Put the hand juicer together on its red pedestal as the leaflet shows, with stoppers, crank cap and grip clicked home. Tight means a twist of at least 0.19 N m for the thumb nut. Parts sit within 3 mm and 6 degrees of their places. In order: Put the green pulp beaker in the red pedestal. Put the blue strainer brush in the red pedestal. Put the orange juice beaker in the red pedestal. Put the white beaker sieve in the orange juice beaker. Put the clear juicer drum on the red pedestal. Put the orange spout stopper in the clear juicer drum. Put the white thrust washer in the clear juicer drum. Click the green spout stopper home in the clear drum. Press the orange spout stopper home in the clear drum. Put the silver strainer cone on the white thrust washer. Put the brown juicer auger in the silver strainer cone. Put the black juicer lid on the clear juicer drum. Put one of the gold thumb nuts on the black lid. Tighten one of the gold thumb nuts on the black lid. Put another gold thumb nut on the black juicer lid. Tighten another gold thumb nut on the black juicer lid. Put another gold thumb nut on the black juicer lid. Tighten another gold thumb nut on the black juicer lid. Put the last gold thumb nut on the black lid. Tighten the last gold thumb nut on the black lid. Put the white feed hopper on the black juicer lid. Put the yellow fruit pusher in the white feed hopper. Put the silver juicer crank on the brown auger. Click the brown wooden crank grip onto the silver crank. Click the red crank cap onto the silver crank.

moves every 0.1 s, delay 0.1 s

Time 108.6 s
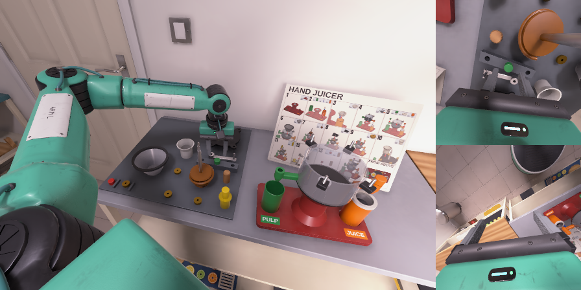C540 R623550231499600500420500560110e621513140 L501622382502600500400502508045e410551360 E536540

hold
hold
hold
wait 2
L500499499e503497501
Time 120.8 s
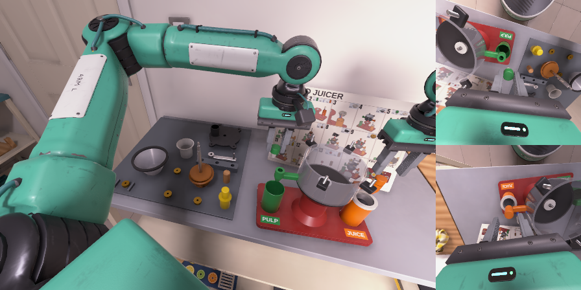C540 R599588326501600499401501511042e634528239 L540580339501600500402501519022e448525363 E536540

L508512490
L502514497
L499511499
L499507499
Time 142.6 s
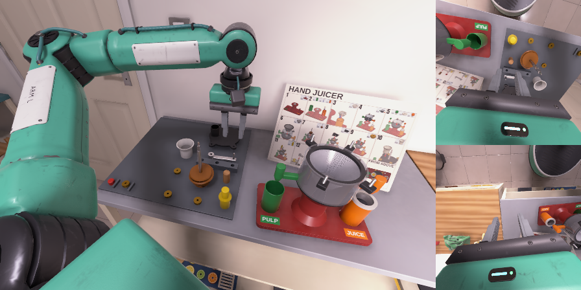C540 R650554268500600499401500512042e646533181 L508578354502600500403502522030e414533358 E536540

L453500515500497500500e461518482
L467506511500498501500
L481512506
L492513503500499501500
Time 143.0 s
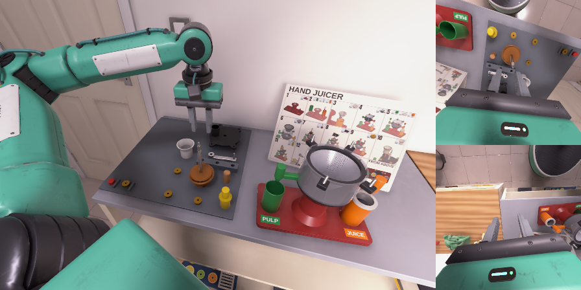C540 R650554268500600499401501512042e647533182 L489580361502600500402502517030e396541351 E536540

L497510500
L499506499
L499504499
hold
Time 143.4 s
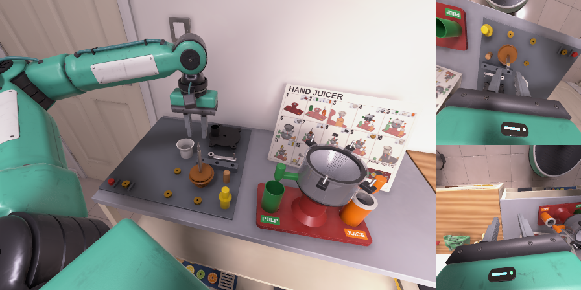C540 R650555268500600499401500512042e647533182 L486585362501600500401501517030e394544350 E536540

L500500499
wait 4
L500499499
hold
L500500499
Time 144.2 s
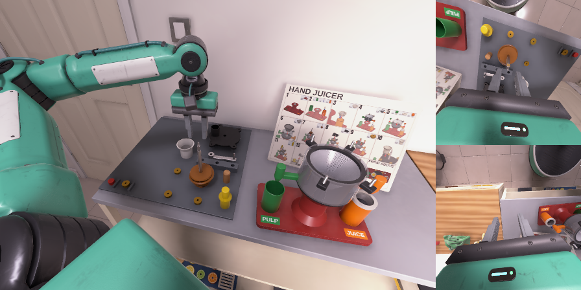C540 R650554268500600499401500512042e647533182 L487585362501600500401501517030e394544350 E536540

hold
hold
hold
L500508499501498500500
L500517499501496500500
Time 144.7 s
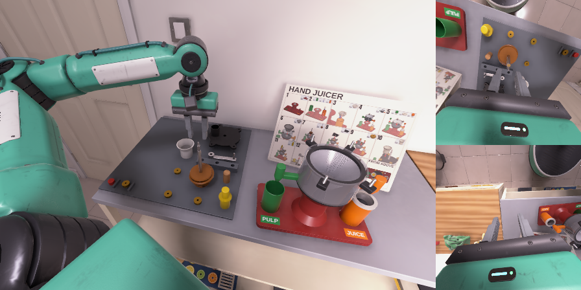C540 R650554268500600499401500512042e647533182 L487586362501600500401501517030e394544350 E536540

L499520500
L499520499
L499515499
L499509499
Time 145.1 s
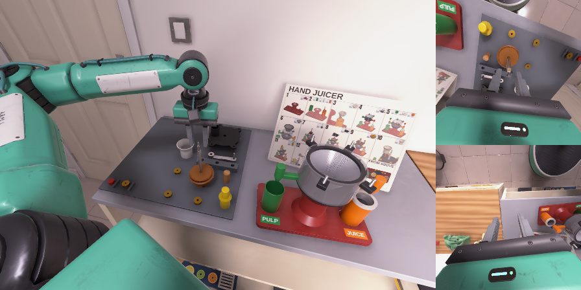C540 R650554268500600499401500512042e647533181 L487594362501600500401501513030e394547350 E536540

L499505499
L499503499
L500501499
L500500499
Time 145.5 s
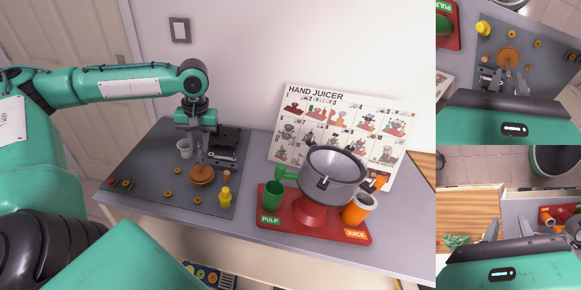C540 R650554268500600499401500512042e647533182 L487597362501600501401501513030e393548350 E536540

hold
hold
L499499499500500499470
hold
hold
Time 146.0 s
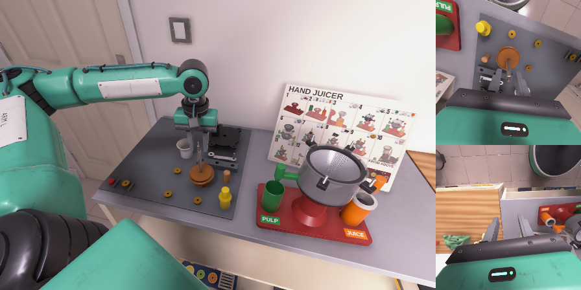C540 R650554268500600499401500512042e647533182 L487598362502600500401502513030e393548350 E536540

hold
hold
hold
hold
